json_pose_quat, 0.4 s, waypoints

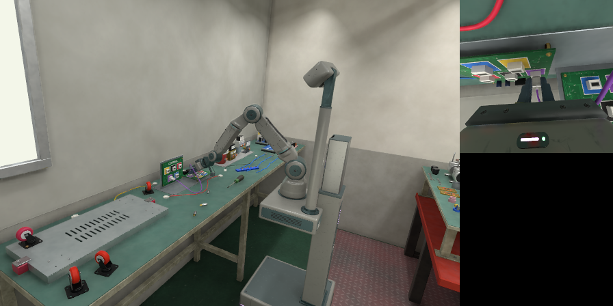R 696 117 44, 78 0 -63, 0 100 1, 18. Base. Camera -297 1441 658, 46 -84 -28, -87 -49 6
{"arm": {"position": [0.696, 0.117, 0.044], "rotation": [0.429, 0.002, 0.903, 0.003], "gripper": 0.018}, "base": [0.000, 0.000, 0.000]}

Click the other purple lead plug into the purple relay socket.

{"arm": {"position": [0.696, 0.116, 0.037], "rotation": [0.412, 0.003, 0.911, 0.003], "gripper": 0.000}}
